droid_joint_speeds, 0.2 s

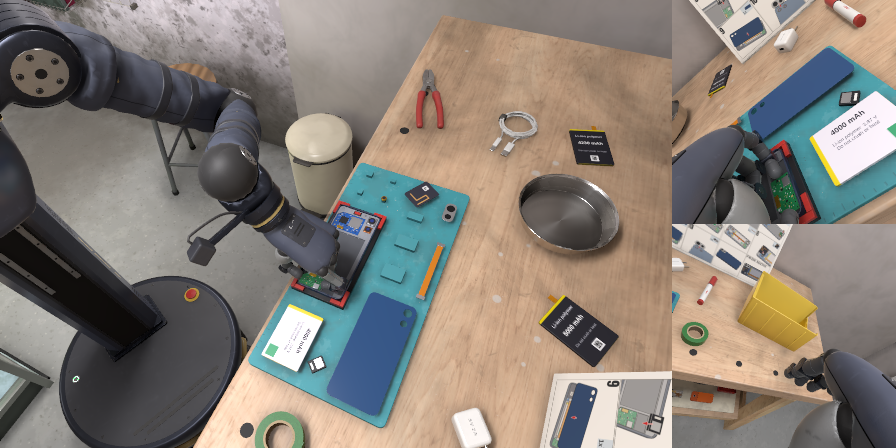R joints 124 17 -84 123 90 -96 105, 373 13 280, 0 0 -100, 100 0 0, 96, tips 15 -12 123, 21 106 124, 4 106 125, -13 107 122, -28 104 102. L joints -1 44 3 132 24 -95 45, 433 358 20, 0 0 -100, -92 -40 0, 19, tips 17 -23 106, 17 -70 108, 6 -45 64, -10 -42 57, -21 -41 52. Torso joints 688. Base. Camera 700 217 616, -45 33 -83, 66 75 -6

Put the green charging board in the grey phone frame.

[0.00, 0.00, 0.00, 0.00, 0.00, 0.00, 0.00, 0.00, 0.000, 0.000, 0.000, 0.000, 0.000, 0.000, 0.000, 0.000, 0.000, 0.000, 0.000, 0.000, 0.000, 0.000, 0.000, 0.00, 0.00, 0.00, 0.00, 0.00, 0.00, 0.00, 0.96, 0.000, 0.000, 0.000, 0.000, 0.000, 0.000, 0.000, 0.000, 0.000, 0.000, 0.000, 0.000, 0.000, 0.000, 0.000, 0.000, 0.000, 0.000, 0.00]
